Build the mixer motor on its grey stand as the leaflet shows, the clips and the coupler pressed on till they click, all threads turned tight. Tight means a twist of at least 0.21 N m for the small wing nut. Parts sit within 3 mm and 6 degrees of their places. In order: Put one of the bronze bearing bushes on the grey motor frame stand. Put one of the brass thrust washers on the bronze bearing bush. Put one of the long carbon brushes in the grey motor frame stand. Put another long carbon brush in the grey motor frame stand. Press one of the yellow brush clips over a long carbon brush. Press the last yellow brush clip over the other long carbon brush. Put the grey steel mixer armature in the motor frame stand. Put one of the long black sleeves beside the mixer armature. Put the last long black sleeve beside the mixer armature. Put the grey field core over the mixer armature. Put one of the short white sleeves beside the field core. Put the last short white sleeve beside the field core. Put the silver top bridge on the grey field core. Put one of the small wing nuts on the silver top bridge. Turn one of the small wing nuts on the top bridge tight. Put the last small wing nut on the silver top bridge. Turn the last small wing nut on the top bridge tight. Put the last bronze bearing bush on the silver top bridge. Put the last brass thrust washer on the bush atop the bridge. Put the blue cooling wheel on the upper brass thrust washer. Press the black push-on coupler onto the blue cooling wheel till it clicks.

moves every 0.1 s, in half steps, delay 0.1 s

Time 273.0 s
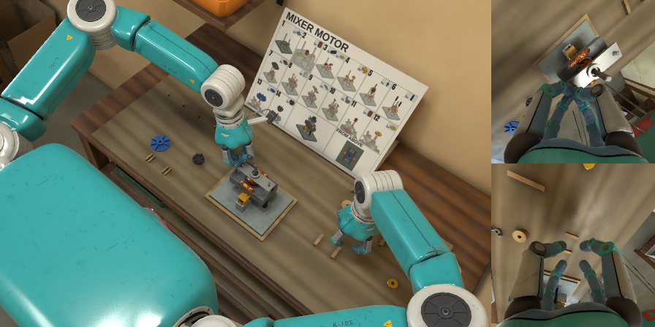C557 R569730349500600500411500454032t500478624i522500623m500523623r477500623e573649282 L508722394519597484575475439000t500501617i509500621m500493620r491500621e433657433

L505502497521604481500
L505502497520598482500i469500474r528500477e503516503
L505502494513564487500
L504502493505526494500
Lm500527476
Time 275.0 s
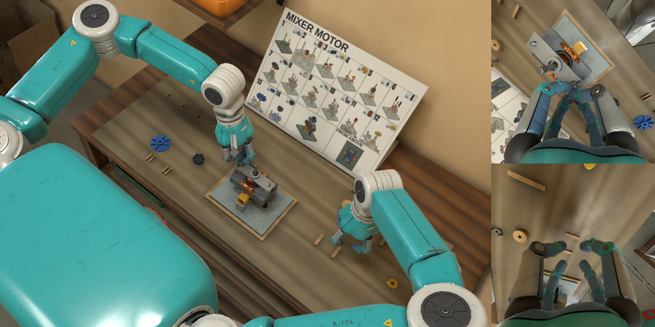C557 R570730350500600500411500454032t500478624i522500623m500523623r477500623e573650282 L508722396520597484434502425000t500501616i513500623m500495620r493500620e433665435

hold
hold
L498496496500500500500
Lt500489492r527500477
Lt500490492m500525477
Lt500491491m500524477
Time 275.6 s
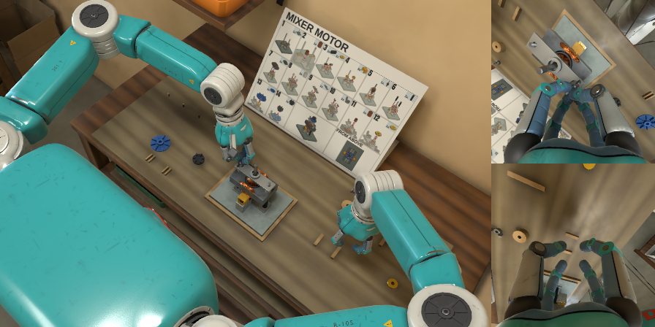C557 R570730349500600500411500454032t500478624i522500623m500523623r477500623e573650282 L508722396521596484434502425000t500501616i512500623m500495620r493500620e432665435

Lr526500477
Lt500493492i467500473m500522479r525500479
Lt500498498i474500483m500514488r517500488
L499498492509536495500t500504502i483500490m500505495r509500495
L498500483517580488500t500510505i492500496m500496501r499500500
L498500480516574490500t500512505i495500497m500492503r497500501
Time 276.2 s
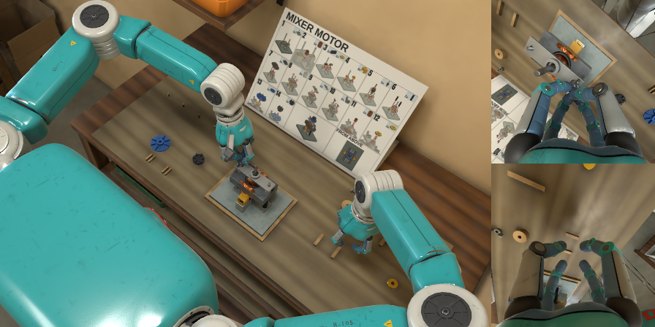C557 R570730349500600500411500454032t500478624i522500623m500523623r477500623e573650282 L509722396521597485422507438000t500504615i514500623m500495619r492500620e433666435

L495500478507538495500i494500497r497500501
Lt500501501i484500492m500501499r508500496
L493500476499508502500t500491496i471500482m500514490r521500486
Lt500484491i463500471m500523480r529500476
Lt500484491
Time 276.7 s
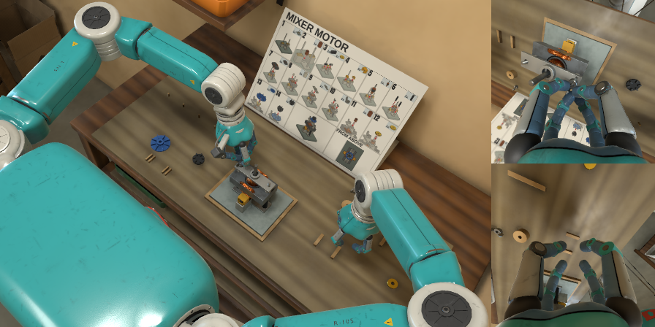C557 R570730350500600500411500454032t500478624i522500623m500523623r477500623e573650282 L509722396521597484410513458000t500506616i515500623m500496618r493500620e433667435

L493500476m500523480r526500478
hold
Lt500487491m500524479
L498496496500500500500r526500478
hold
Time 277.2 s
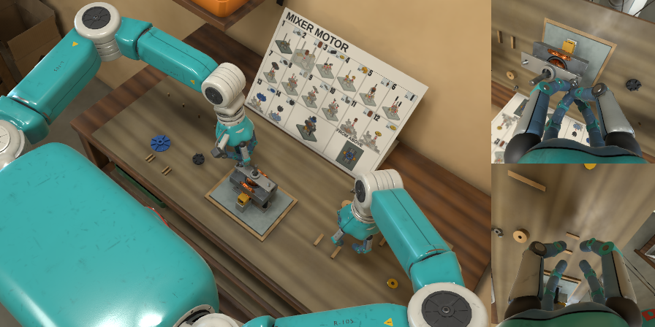C557 R570730350500600500411500454032t500478624i522500623m500523623r477500623e573650282 L509722396521596484410513458000t500503617i515500623m500496618r493500619e433667435

hold
L497496495
L498498499500500500500m500523480
Lt500488491r525500478
Lm500522480
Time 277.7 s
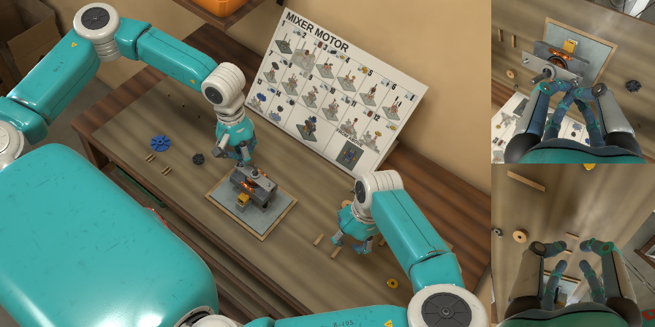C557 R570730349500600500411500454032t500478624i522500623m500523623r477500623e573650282 L509722396522596484411513456000t500504617i514500623m500496618r493500619e433668436

Lt500489490m500521480
Lr524500478
R501500508500498500500 Lt500492492i467500475m500517483r521500481
R508508528500496500500 Lt500503500i481500488m500503495r507500493
R516516550500494500500 Lt500517505i499500498m500485504r489500502
R521522569500490500500 Lt500521507i506500500m500478507r482500505
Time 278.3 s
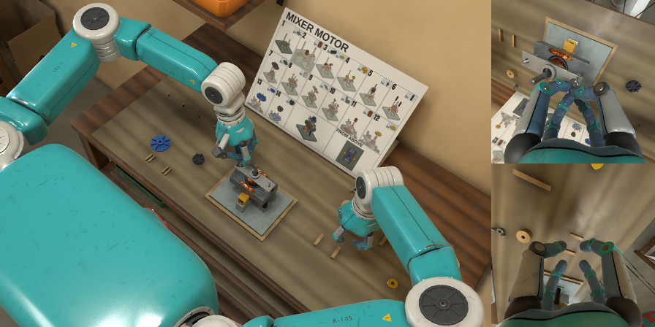C557 R571731353500600500412500452032t500478624i522500623m500523623r477500623e573650285 L509722396522596484411513456000t500506616i514500623m500496617r492500619e433668436

R523524579500488500500 Lt500519506i507500500m500476508r484500505
R525526583502486501500e491532580 Lt500513505i507500500m500479506r490500503
R527528581503488500500e487534579 L498482493502506501500t500502502i503500501m500494502r497500501
R527526581501488498500e482542581 L494454482502508501500t500498501m500501500
R527524581501488498500e477546582 L494440479t500497500m500505499r501500500
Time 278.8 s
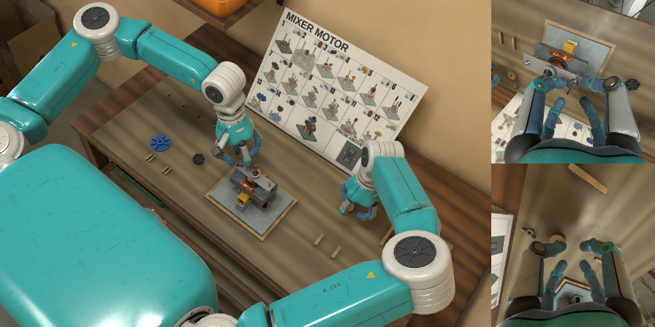C557 R578739375500600500418499443032t500478624i522500623m500523623r477500623e572659305 L509720395520597484410512459039t500525623i522500623m500473624r477500623e433667435

R527526581501488498500 L496442489i499500500
R521524572501490498500 L491464505502492504500t500498500m500503499r502500500
R515516554501492498500 L475494521508478509500m500502500
R512508530 L455516536510460513500
R505500512501498498500 L438526550509444515500t500499500
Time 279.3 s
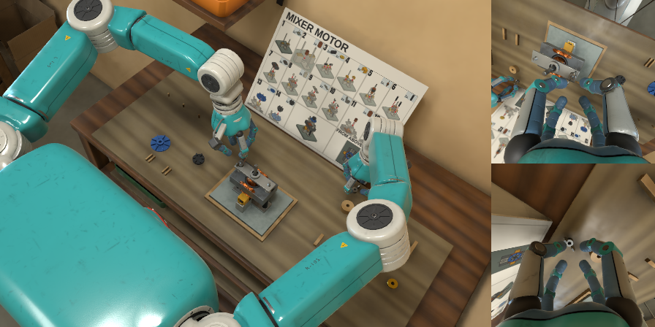C557 R584746393500600500424499435032t500478624i522500623m500523623r477500623e564672325 L505712397518598489414510451031t500522623i521500623m500477623r478500623e432660434

L429532561509434515500m500501500
L428536565507432516500t500499500m500501500r501500500
L430536564504432517500
L428536563503432518500e450500516
L428534563500432516500e446500515
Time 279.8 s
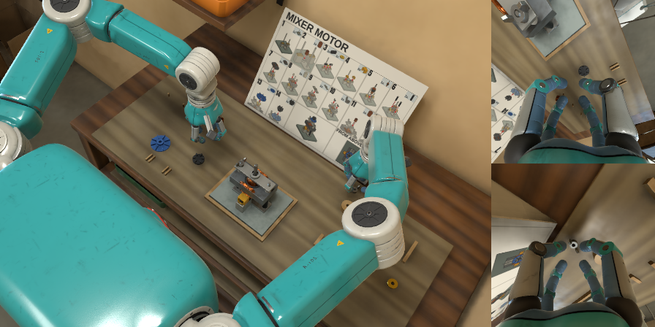C557 R584746394500600500424500435032t500478624i522500623m500523623r477500623e563674327 L486722414505600502456504410029t500521623i521500623m500479624r479500623e419659440

L427534564499434507500
L437530557499442502500
L452522543500456500500
L471512523502474501500
L488502508502490501500
